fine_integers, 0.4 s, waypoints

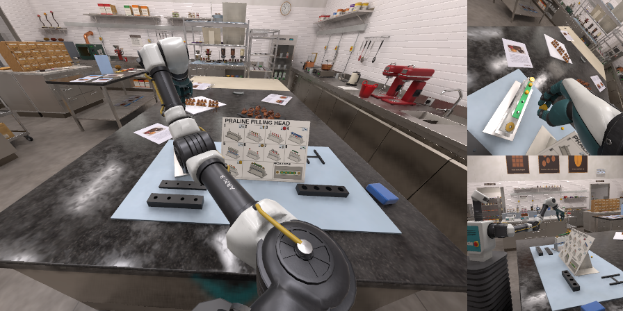R 587 -525 342, 1 0 -100, 71 -71 0, 6, tips 17 37 125, 24 56 125, 5 60 125, -10 43 56, -22 42 51. Base. Head -58 34. Camera 58 -80 563, 41 -70 -58, -85 -53 3
58657,-52544,34165,29036,11988,110,596,1669,3720,12455,2434,5618,12483,541,6015,12517,-1002,4298,5596,-2166,4158,5061,0,0,0,-10163,5986

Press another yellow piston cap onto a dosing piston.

59449,-52858,33157,28838,12499,104,0,1671,5719,11655,2207,4796,12183,528,4694,11887,-1009,4261,5595,-2125,4159,5054,1,0,1,-10156,5985
